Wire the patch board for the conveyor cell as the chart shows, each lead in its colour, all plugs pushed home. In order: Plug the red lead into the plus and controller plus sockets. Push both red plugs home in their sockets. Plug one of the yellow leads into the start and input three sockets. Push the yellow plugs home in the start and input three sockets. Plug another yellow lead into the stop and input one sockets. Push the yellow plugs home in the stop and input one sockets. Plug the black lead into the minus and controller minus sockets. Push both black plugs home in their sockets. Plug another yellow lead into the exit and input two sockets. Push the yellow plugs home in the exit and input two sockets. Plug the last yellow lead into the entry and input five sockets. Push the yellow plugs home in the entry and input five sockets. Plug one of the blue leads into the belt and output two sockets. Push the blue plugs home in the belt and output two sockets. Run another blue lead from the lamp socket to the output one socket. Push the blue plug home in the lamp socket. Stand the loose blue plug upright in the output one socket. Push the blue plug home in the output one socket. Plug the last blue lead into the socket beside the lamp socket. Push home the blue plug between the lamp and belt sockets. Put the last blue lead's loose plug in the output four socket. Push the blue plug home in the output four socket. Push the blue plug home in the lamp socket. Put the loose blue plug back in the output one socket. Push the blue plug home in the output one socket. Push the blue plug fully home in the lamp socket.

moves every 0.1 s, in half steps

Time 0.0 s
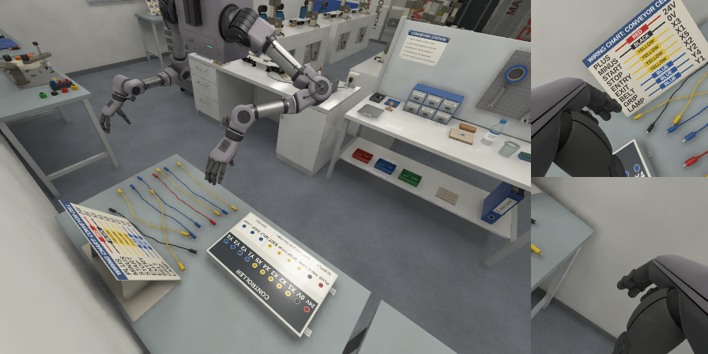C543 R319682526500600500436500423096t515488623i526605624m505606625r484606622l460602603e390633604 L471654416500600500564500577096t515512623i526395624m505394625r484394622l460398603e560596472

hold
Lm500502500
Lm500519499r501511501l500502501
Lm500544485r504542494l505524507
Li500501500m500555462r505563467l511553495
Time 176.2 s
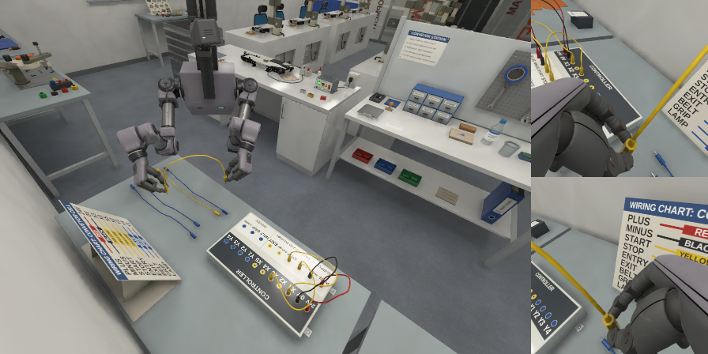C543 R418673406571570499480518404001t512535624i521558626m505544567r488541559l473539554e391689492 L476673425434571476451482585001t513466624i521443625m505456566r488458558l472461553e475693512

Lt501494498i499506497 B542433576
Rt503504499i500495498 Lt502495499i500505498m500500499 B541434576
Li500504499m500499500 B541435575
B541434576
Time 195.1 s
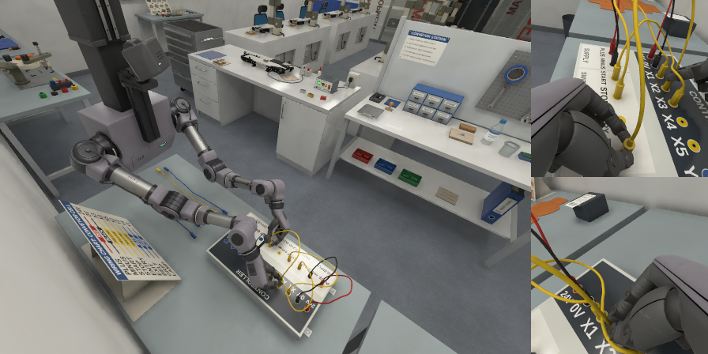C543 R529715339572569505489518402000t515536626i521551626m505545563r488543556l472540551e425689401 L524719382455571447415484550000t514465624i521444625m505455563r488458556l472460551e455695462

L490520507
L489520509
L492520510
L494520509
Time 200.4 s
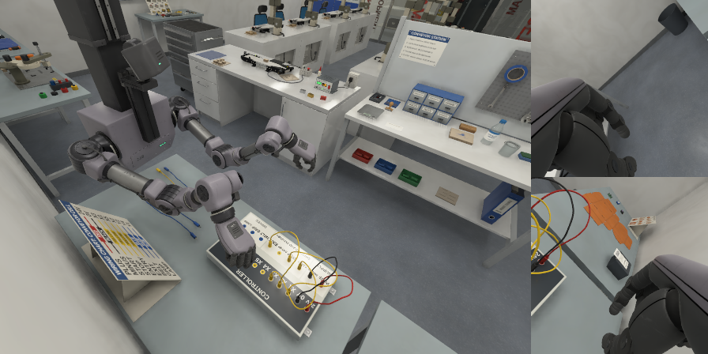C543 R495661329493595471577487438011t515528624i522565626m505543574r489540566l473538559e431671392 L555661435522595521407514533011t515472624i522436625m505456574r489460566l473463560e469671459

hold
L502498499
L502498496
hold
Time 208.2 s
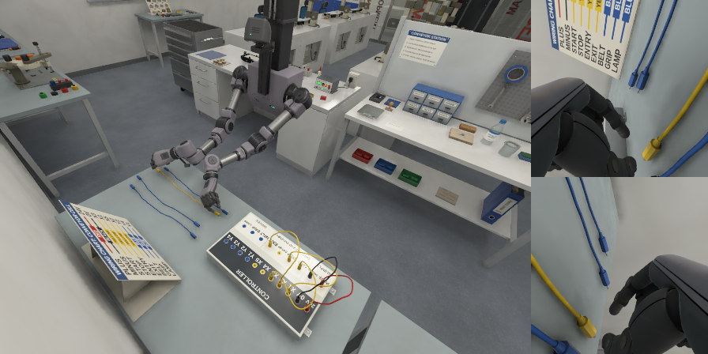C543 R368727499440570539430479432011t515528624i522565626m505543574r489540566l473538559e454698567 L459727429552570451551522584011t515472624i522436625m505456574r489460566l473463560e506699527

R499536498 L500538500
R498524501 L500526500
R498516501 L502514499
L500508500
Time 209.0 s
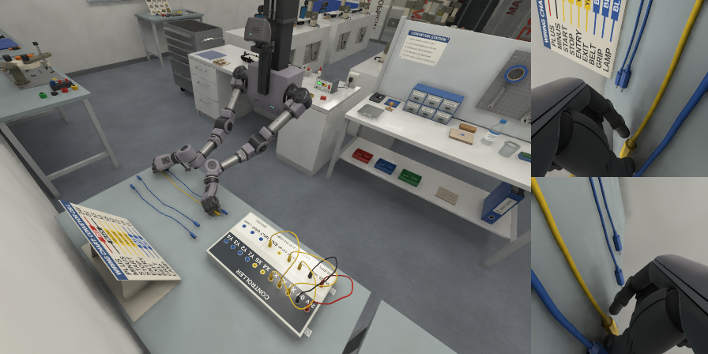C543 R368732499440570538430478431011t513528624i522565626m505543574r489540566l473538559e453698567 L458733429551570451551522583011t513472624i522436625m505456574r489460566l473463560e506699527

Rt502503500i499495500 Lt502495500i499504500
Rt502506500
Ri499495500 Lt502495500i500505500
Rt502506500i499494500 Lt502495500i499505500
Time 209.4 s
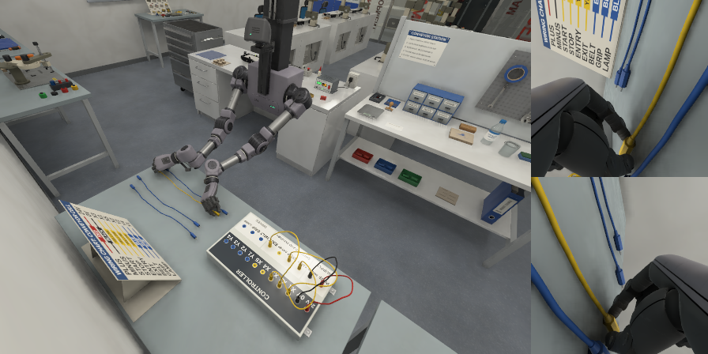C543 R368733499440570538430478431004t513532625i521559626m505543574r489540566l473538559e453698568 L459733429551570451551522584004t513468624i522440626m505456574r489460566l473463560e506699527

Rt502505500 Lt502495500i499505500
Rt502502500 Lt502495500i499505500
Rt502503499i500497499m500500499r500500499l500500499 Lt502498499i500502499l500500499
Rm500500498 Lt502498499m500500499r500500499
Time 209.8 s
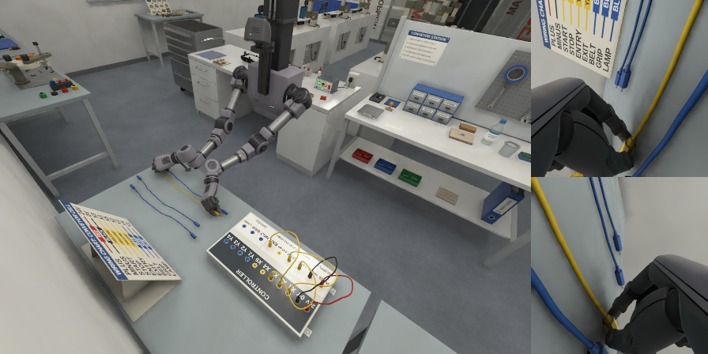C543 R368733499440570538431478431002t513533625i521557626m505543574r489540565l473538559e453698568 L459733429551570451551522583002t513466625i521442626m505456574r489460566l473462559e506699527

Rr500500498l500500498 Lm500500498r500500498l500500498
hold
hold
R501494502499500498500t502507498i499493497m500500499r500501499 L500492500501502502500t502494499i499506498m500500499r500500499
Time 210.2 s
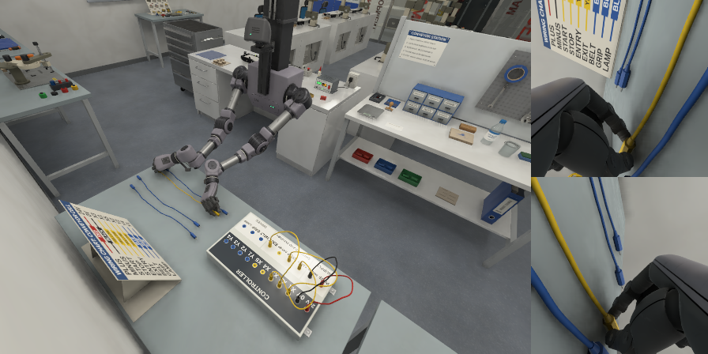C543 R368733499440570538431478431002t513533624i521558626m505543572r489540564l473538557e453698568 L459733429551570451551522583002t513466624i521442626m505456572r489460564l473462558e506699527

R500482500497502495500t502511497i499489496m500500497r500500497l500501498 L500482500503502505500t502490497i499510496m500500497r500500497l500500498
R497466495491504489500i499490496m500500497r500500497 L499466498510504508500
R493452493484504484500t502506499i500494498m500500497r500500497l500500498 L499454496516508513500t501494498i499506498m500500497r500500497l500500498
R493442490478504478500t502505499i499495498m500500497r500501498l500500498 L497440495521512517500t502495499i500505499m500500497r500499498l500500498
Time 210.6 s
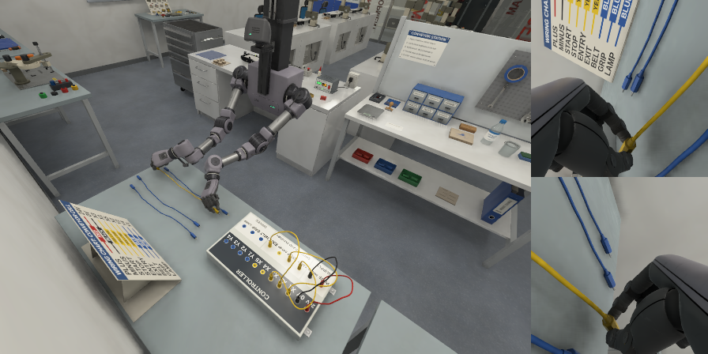C543 R367726498447578533427479435001t513534624i521557626m505543569r489540560l473538555e453697567 L458726428544578455553519583001t513466624i521443625m505456569r489460560l473462556e506700527

R495434489473506475500 L496434498526514521500t503494498i500506498m500500497r500499498
R498430487472508473500t502507498m500501498r500501499 L492430498527516523500t502493498i499507497m500500497r500499498l500499498
R500430486472508473500t502506498r500501499l500501499 L490432499527516523500t502491498i499509497m500500497r500499498l500499498
R503432483474506472500 L488432501529514522500t502490497m500499498r500499498
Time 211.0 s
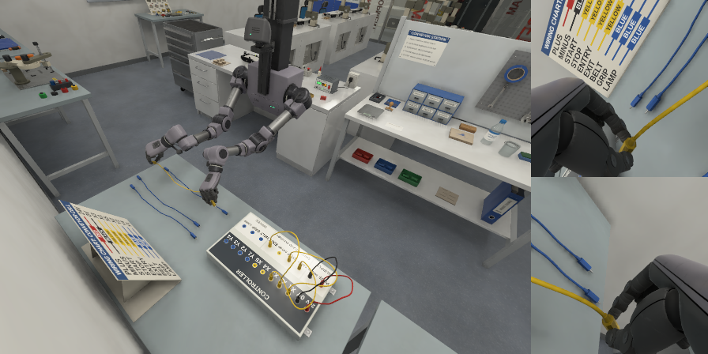C543 R368712495465592518420481443002t513534624i521557626m505544566r488542559l473539553e450692564 L456713429526591467560512579001t513465624i521443625m505456565r488458558l473462553e506697524

R505434482475506473500t502505499 L486432504529514522500t502489497i499510496m500499498r500499498l500499498
R507432481475508473500 L483432507527516523500
R510432479472508473500 L481434508527516523500i499511496l500499499
R513432477472508473500 L478432510529514522500t503490497i499510496l500499499
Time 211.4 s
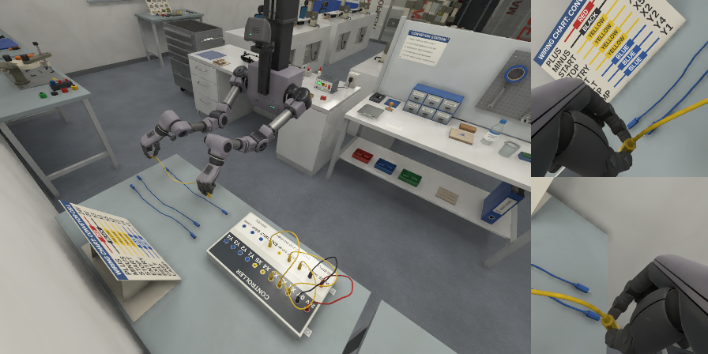C543 R370699490484599501415487450002t513534624i521557626m505544566r488542559l472539553e446684561 L452699431508598484567507574001t512465624i521443625m505455563r488457556l472461551e505689516

R515434473472506473500 L476432511529514522500
R517436472474506472500 L472434512527514523500
R520436469474506472500 L470436516528516524500
R525434466472508473500 L465436519530516523500
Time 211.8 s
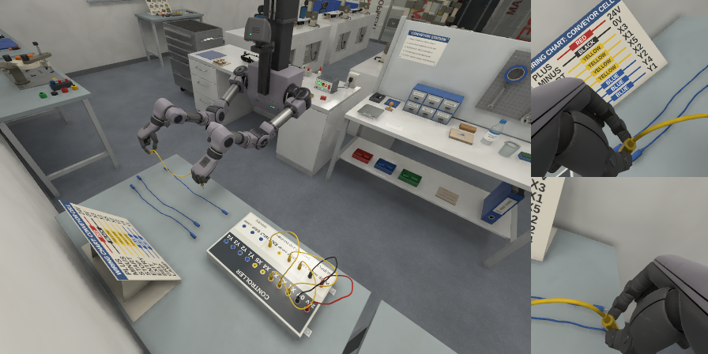C543 R374687484501599485411494455002t513534624i521557626m505544566r488542559l472539553e442676559 L446687434494600501573504568001t512465624i521443625m505455563r488457556l472460551e506679508

R530434463471508471500 L465434519530516523500
R534436461472506473500 L461436521527514523500
R535438459474506472500 L459438525527514523500
R539438457474506472500 L454438528530514523500
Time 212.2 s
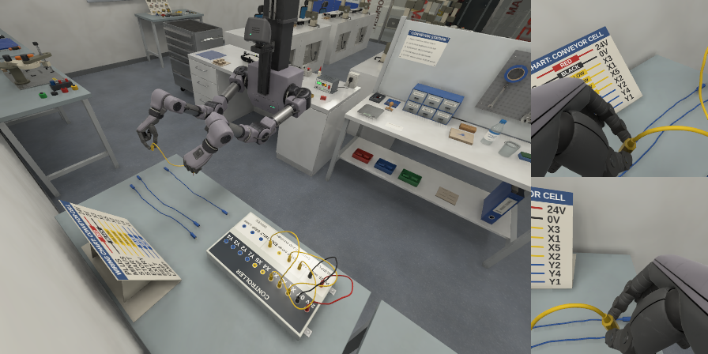C543 R383672474521591463408505460002t513534624i521557626m505544566r488542559l472539553e441668557 L436672441478594525580503560001t512465624i521443625m505455563r488457556l472460551e506666503

R541436453472508473500 L450436529530514523500
R548438449472508473500t501505498i500495498m500500501r500499501l500499501 L445436532528514524500
R549440448472506473500 L446438534527514523500
R542450455477506477500 L452450529522512519500
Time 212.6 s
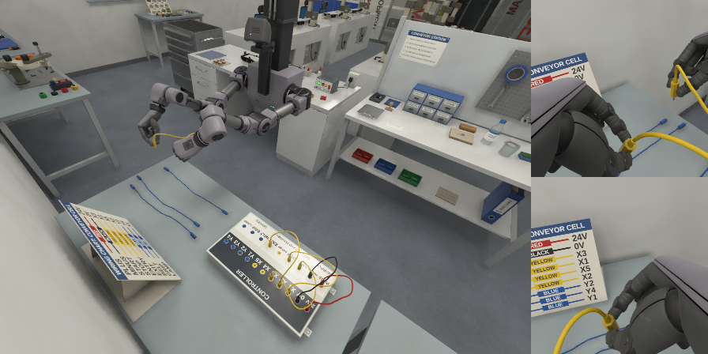C543 R393659463534577445408515463002t513534624i521557625m505544567r488541560l473539554e443661555 L425659448468583546586505552001t512465624i521443625m505455563r488457556l472460551e506651500

R534462465482504483500 L461460524517510515500
R520478479489502491500 L477480513511504509500
L491492504
Lt504492498i499508497m500500499
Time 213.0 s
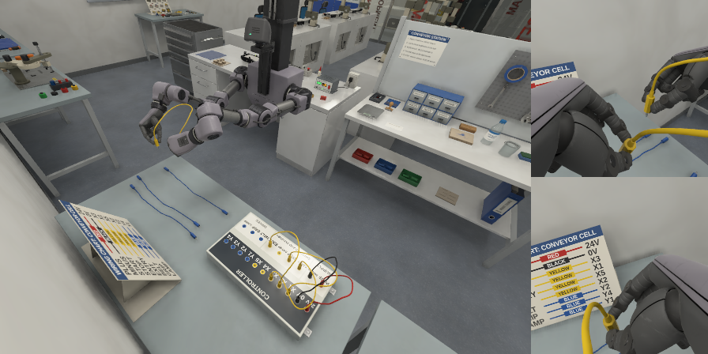C543 R396655459538571440409518463002t513534624i521557625m505544567r488541560l473538554e444659554 L421655451465578552587506549001t512465624i521443625m505455563r488457556l472460551e506641500

L500500500498500501500t504495499i500505499
Lt504496499i500504499m500500501r500500501l500500501
Lt503496499m500500503r500501502l500501502
Lt501496499
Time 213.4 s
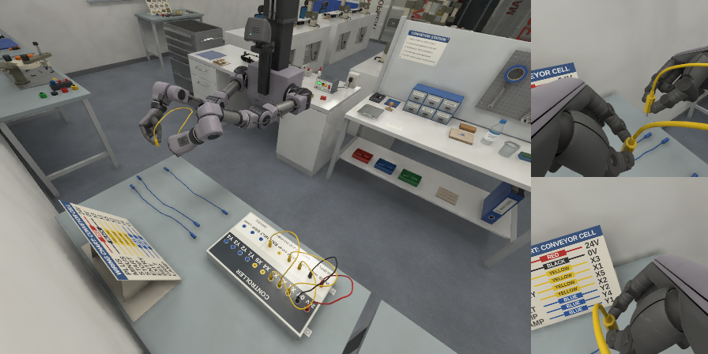C543 R396655459538571440409518463002t513534624i521557625m505544567r488541560l473538554e444659554 L421655451465578551587507549002t514466624i521442626m505455565r488458558l472461552e505642500

Lm500501502r500501502l500501502
hold
hold
hold
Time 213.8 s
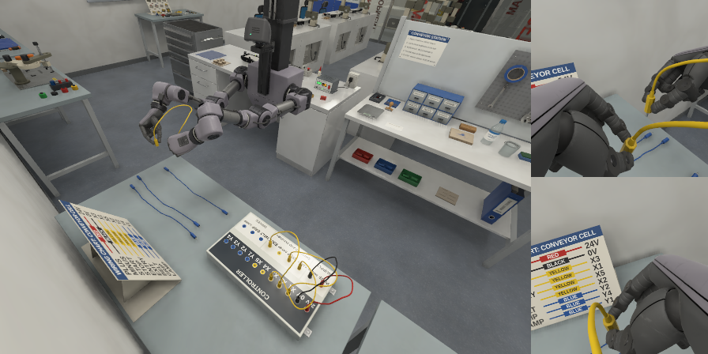C543 R396655459538571440409518463002t513534624i521557625m505544567r488541560l473538554e444659554 L421655451465578551587507549002t514466624i521443626m505456566r488459559l473461554e505642500

hold
hold
hold
hold
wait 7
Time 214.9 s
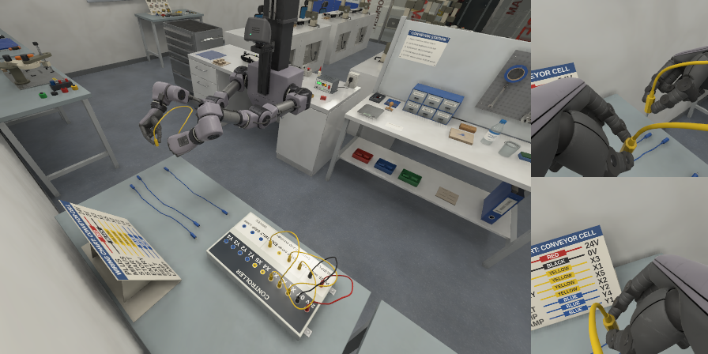C543 R396655459538571440409518463002t513534624i521557625m505544567r488541560l473538554e444659554 L421655451465578551587507549001t514466624i521443626m505456566r488459559l473461554e505642500

B501501501
B506505506
B513512515
B521521524
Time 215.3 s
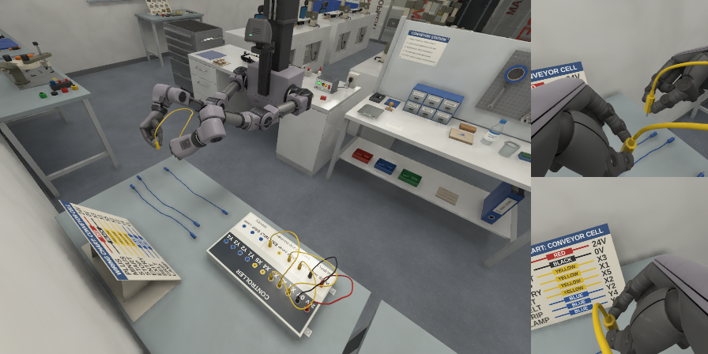C543 R400655452539571441410518461002t513534624i521557625m505544567r488541560l473538554e445659549 L425655444463578550585507552001t514466624i521443626m505456566r488459559l473461554e508642497

B529529533
B535536540
B541542547
Lt500495498m500500501 B545547552
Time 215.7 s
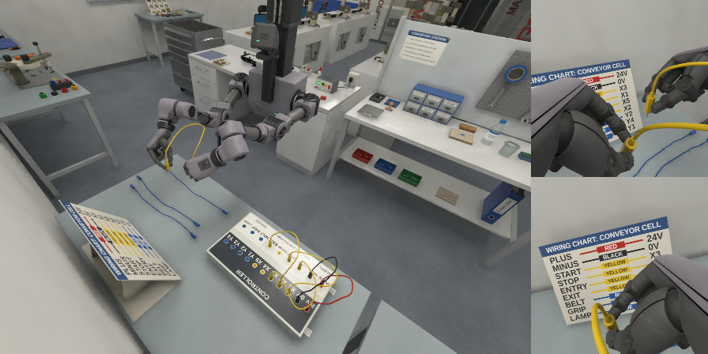C543 R422655417546571447415518450002t513534624i521557625m505544567r488541560l473538554e454659522 L448655412458578546579507561001t514466624i521443626m505456566r488459559l473461554e522642476

L502498496 B548550555
B548551556
B548550556
B546548554
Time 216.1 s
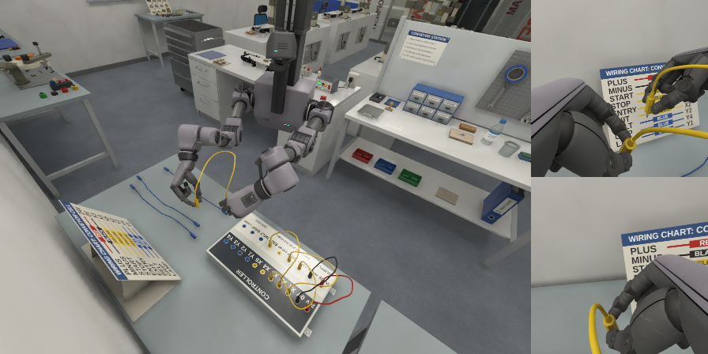C543 R460655373554571455424518437002t513534624i521557625m505544567r488541560l473538554e474659482 L486655372451578538568507573001t512466624i521443626m505456567r488459559l473461554e548642448

B543545550
B539540545
B534534539
Lt502496499 B527528531
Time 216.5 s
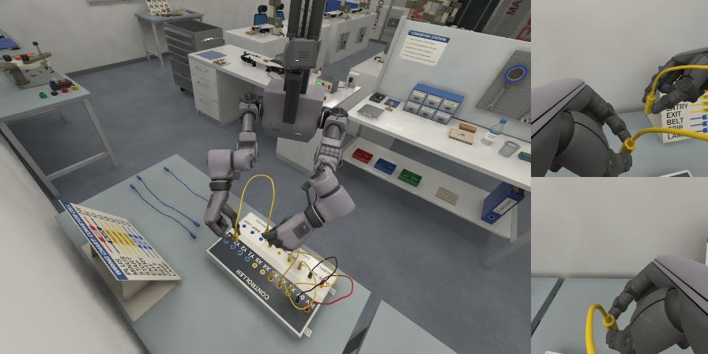C543 R489655347559571461432518429002t513534624i521557625m505544567r488541560l473538554e494659453 L515655349447578532559507581001t512465624i521443626m505456567r488459559l473461554e572642429

B520520523
B512512514
hold
hold
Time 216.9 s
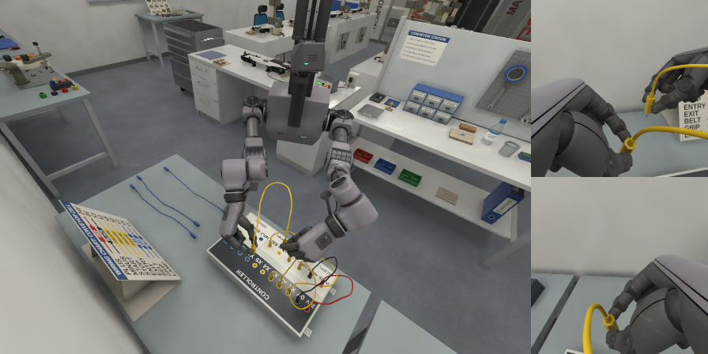C543 R502655337561571464435518426002t513534624i521557625m505544567r488541560l473538554e502659443 L528655341445578530555507583001t512466624i521443626m505456567r488459559l473461554e582642423

hold
hold
hold
hold
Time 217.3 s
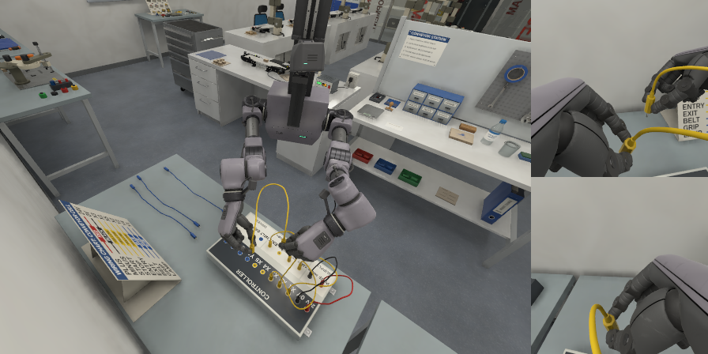C543 R502655338561571464435518426002t513534624i521557625m505544567r488541560l473538554e502659444 L528655341446578530555507583001t512466624i521443626m505456567r488459559l473461554e581642423

hold
hold
hold
hold
hold
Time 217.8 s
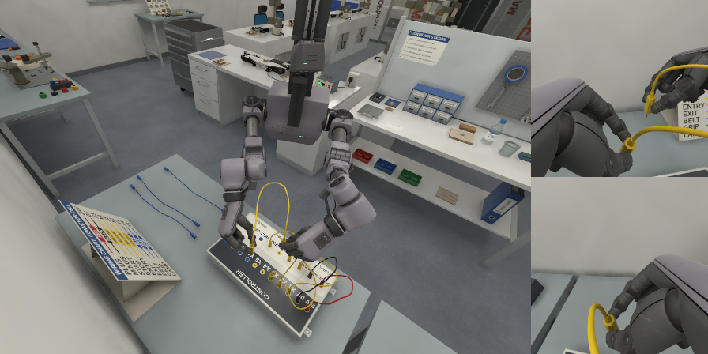C543 R502655338561571464435518426002t513534624i521557625m505544567r488541560l473538554e502659444 L528655341446578530555507583001t512466624i521443626m505456567r488459559l473461554e581642423

hold
hold
Rt501505499
hold
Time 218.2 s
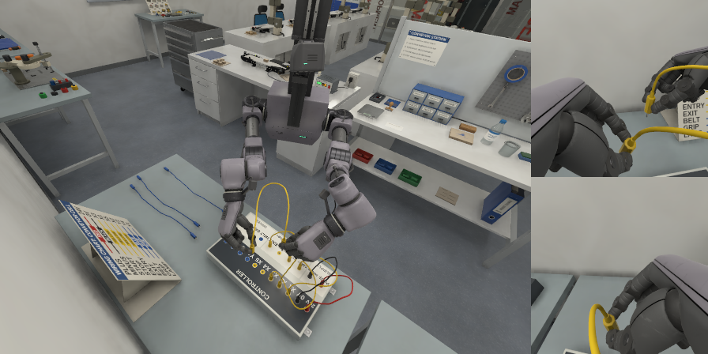C543 R502655338561571464435518426002t513534624i521557625m505544567r488541560l473538554e502659444 L528655341446578530555507583001t512466624i521443626m505456567r488459559l473461554e581642423

hold
R499512503500498500500t501506499i500494498m500500499r500501499l500501499 L501512504502502499500t503495499i500507497
R501534509500496500500t501507499 L502534511503504498500m500499499r500499499l500500499
R503558519500488500500m500500498r500501498 L503558527508512497500t503494499m500499498
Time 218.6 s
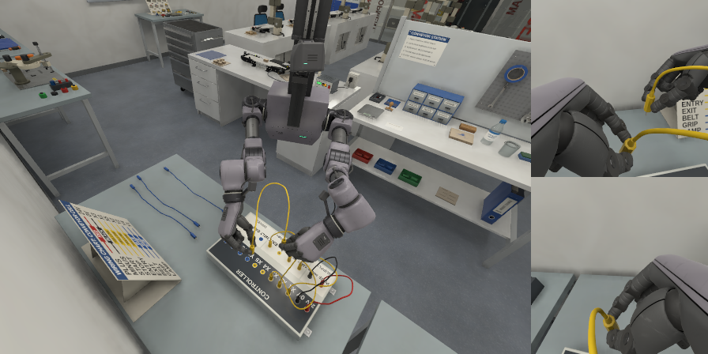C543 R502658339561571464436518425002t512534624i521557625m505544566r488542559l472539553e502662444 L528658342447578531556506582001t513466624i521444625m505456567r488458559l473461553e581645423

R507574532501480502500i500493498l500500499 L505574547512520497500t502493499l500499499
R505582540499476503500 L509582557516524494500r500500499
R506586544501474502500 L510588561517526493500t502491498i500507498m500500499l500499499
R507584543501474502500 L510584561517526493500t502490497i499509497m500500498r500500498
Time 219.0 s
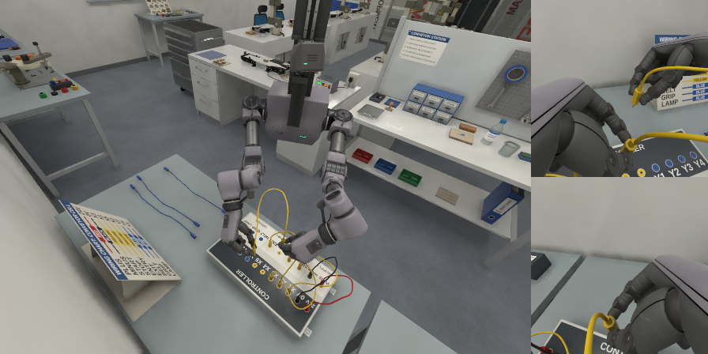C543 R503674347565572474448517416001t511534624i521557626m505544565r488542558l472539553e502678449 L530674353455577546568496573002t513466624i521443625m505455565r488458558l472460552e582660424

R508582540501474502500t503508497i499492497m500500499r500500499l500501499 L507584560517526496500t502488496i499511496
R508586540501472502500t503506498i500493498 L507586560518526495500t503486495i499513495r500499499l500500499
R507586543500472500500 L508588562517528493500t504485495i499514494
R505590535500478500500 L506590549513522494500t505485495i499515494
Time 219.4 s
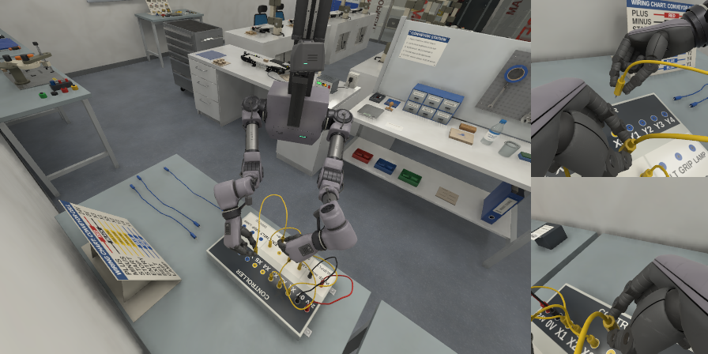C543 R505689354567573485462517409001t512534624i521557626m505544564r488542557l472540552e501690455 L532689365466572560579486560000t512465624i521444625m505455563r488457556l472460551e581672427

R502596521500488500500 L503596529508512497500t504486496i499513495
R503590508501494502500 L502590513506506498500t504488497i499512496
R501576502 L501576504t503493498i499507497
R500552500500500500500t503508498i499492497 L499552498i499508497
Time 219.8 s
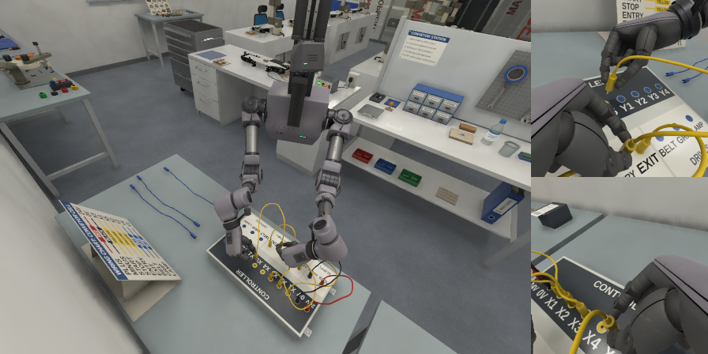C543 R506708359568573491470517406001t512534624i521556626m505544564r488542557l472540552e500698460 L533708371473569567583481552000t512465624i521443625m505455563r488457556l472460551e581677429

R499538498t503507498i500494497 L499536498
R500522500 L500522500i499507498m500500501l500500501
R500508500 Lr500501501
hold
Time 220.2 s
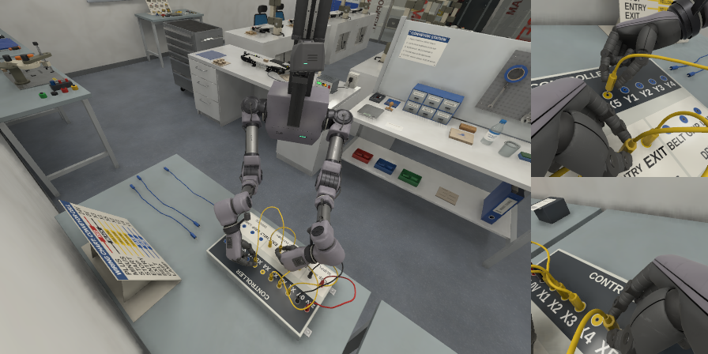C543 R505715359568573491470517406001t512535624i521557625m505544564r488542557l472540552e500700461 L533715371473569567583481552001t512465624i521443626m505455564r488457556l472460552e581677429

hold
hold
R500500500
hold
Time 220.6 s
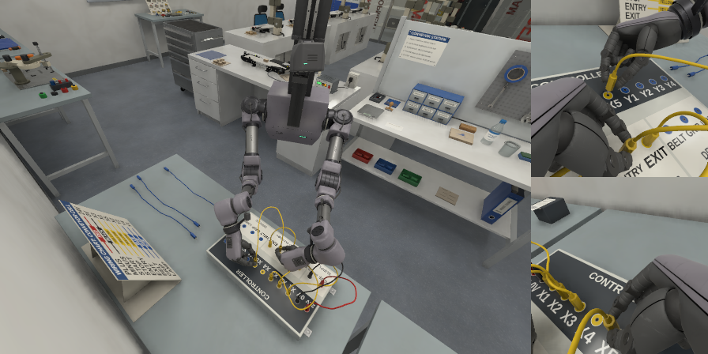C543 R505715359568573491470517406001t512535624i521557625m505544564r488542557l472540552e500700461 L533714371473569567583481553001t512465624i521443626m505455564r488458557l472460552e581677429

hold
hold
R498502501503500501500 L500502500
R498504501507500500500
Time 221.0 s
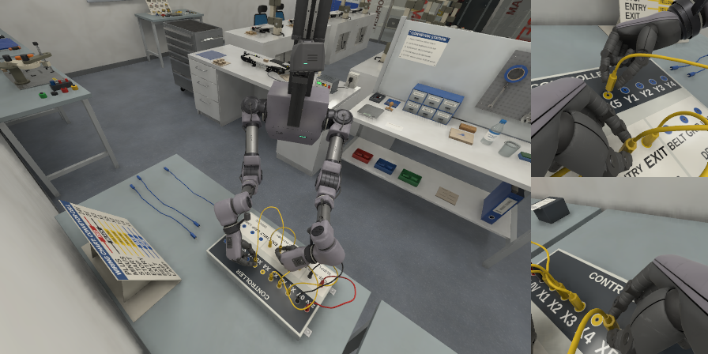C543 R505715359568573491470517406001t512535624i521557625m505544564r488542557l472540552e500700461 L533714371473569567583481553001t512465624i521443626m505455564r488458557l472460552e581677429

R497504499 L500504500
R499504498 L500506500
R500506500 L500508500
R501508502 L500508500
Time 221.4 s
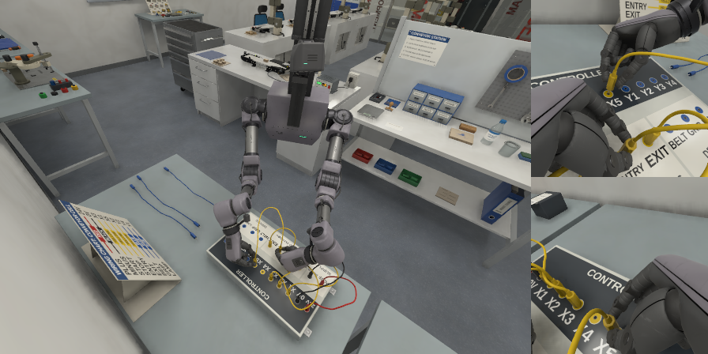C543 R505716359568573494470520407001t512535624i521557625m505544564r488542557l472540552e500699461 L533716371473569567583481552001t512465624i521443626m505455564r488458557l472460552e581677429

R500506500 L500506500
hold
hold
Lt503491498i499509497
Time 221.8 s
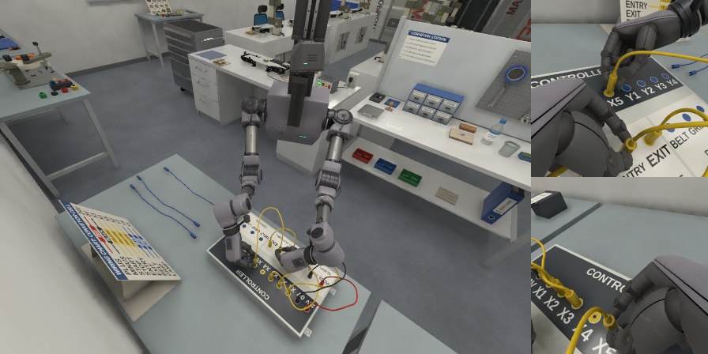C543 R505716359568573493470520407001t513534624i521557625m505544564r488542557l472540552e500700461 L533716370473569567583481553001t513465624i521443626m505455564r488458557l472460552e581677429

Lt503489497i499511496m500500499r500499499
Lt503487496i499512495l500500499
Rt503508498i499492497 Lt504482494i499517493
R501504502i499491497m500500499 L498504501t504479493i498519491
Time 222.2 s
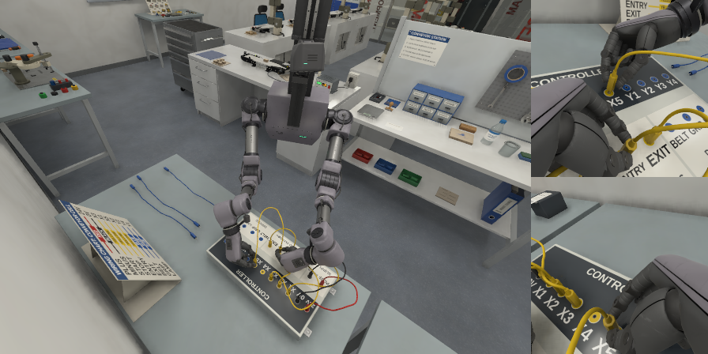C543 R505716359568573493470520407001t513534624i521557625m505544564r488542557l472540552e500700461 L533716370473569567583481553000t513465624i521444625m505455563r488457556l472460551e581677429

R501506502r500501499 L498508501
R501508502l500500499 L498508501
Rt502511497i499490496 L499508503i498519491
R499508503t502513496i499488495 L499510503
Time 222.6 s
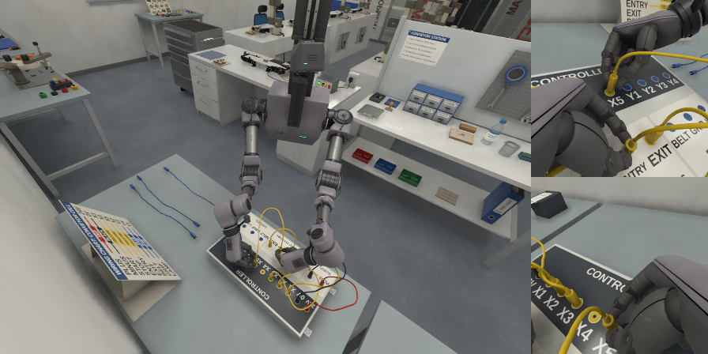C543 R505717358568573493470519407001t513534624i521556625m505544563r488543556l472540551e500700461 L533717370473569567583481553000t512465624i521445625m505455563r488457556l472460551e581676429

R499508503t503515495i499486494
R499510503t504517495i499485494 L498510504
Rt504519494i499483493
Rt504520493i499482492m500501499
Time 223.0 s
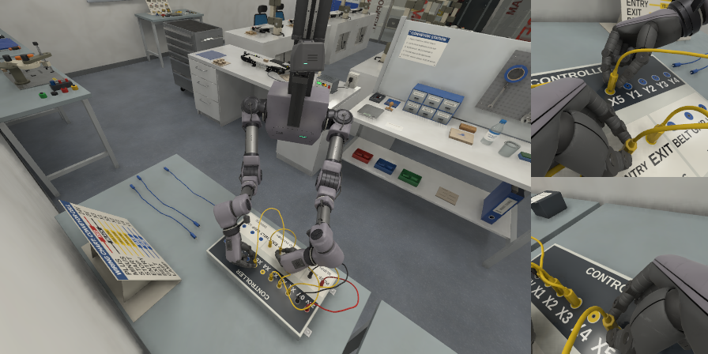C543 R505717358568573493470519407000t513535624i521556625m505544563r488543556l472540551e500700461 L533718370473569567583481552000t512465624i521445625m505455563r488457556l472460551e581676429

Rt504519493 L499506503
R501502502 L498502501
R500500500
hold
